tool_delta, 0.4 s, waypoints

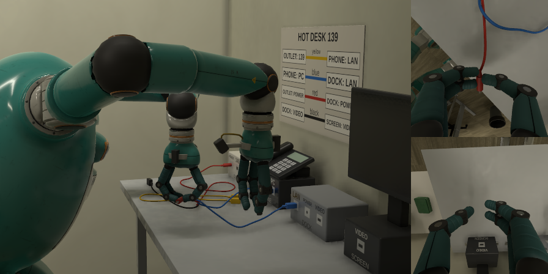R 96 317 1114, -1 100 0, -30 0 95, 19, tips 0 -18 145, 12 17 147, -12 17 147. L -56 389 1380, -1 100 -1, 92 0 -38, 4, tips 0 12 128, 12 -9 130, -12 -10 130. Base. Camera 471, 0 17 99, 100 0 0

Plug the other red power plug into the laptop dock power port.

R500500500500500500501t500500500i500500500m500500500 L500500500500500500496t500490494i500509495m500509495 B513438500
